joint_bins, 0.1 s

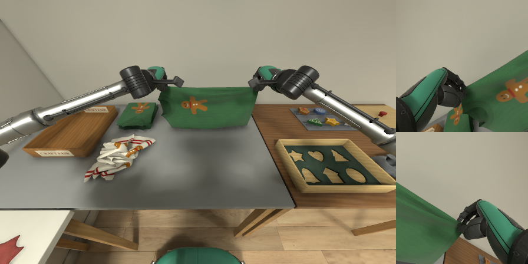R joints 66 55 -52 106 24 -54 54, 667 -236 232, 55 1 -84, 84 0 55, 0, tips 16 44 122, 22 60 125, 4 59 125, -12 54 122, -27 56 110. L joints 85 46 -75 105 20 -62 71, 665 138 230, 53 -1 -85, -85 -1 -53, 0, tips 19 -48 120, 21 -61 126, 4 -53 123, -12 -52 122, -28 -54 109. Torso joints 228. Base. Head 0 36. Camera 150 0 482, 72 0 -70, 0 -100 0

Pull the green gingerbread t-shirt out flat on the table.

121 134 129 137 123 128 135 0 128 128 128 128 128 128 128 128 128 128 128 128 128 128 128 123 132 127 136 125 125 132 0 128 128 128 128 128 128 128 128 128 128 128 128 128 128 128 128 128 128 128 128 128
